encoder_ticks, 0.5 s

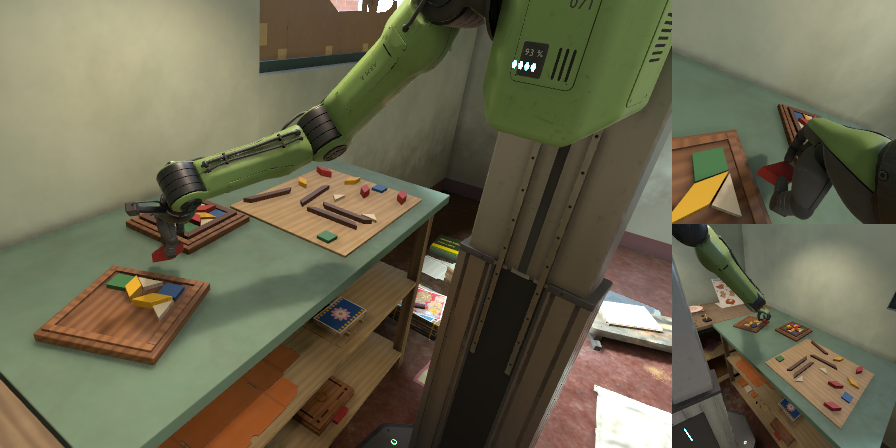R joints 2 39 75 -86 104, 365 -560 70, 2 -5 -100, -31 -95 4, 13, tips 18 27 107, 18 65 108, 6 45 64, -10 42 58. Torso joints 870. Base. Camera 698 204 572, -66 -59 -47, -70 71 9
2071,2489,2902,1067,3232,13,18,27,107,18,65,108,6,45,64,-10,42,58,870,0,0,2048

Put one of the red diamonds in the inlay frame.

2068,2491,2902,1070,3234,0,17,29,105,18,61,107,6,45,64,-10,42,57,870,0,0,2112
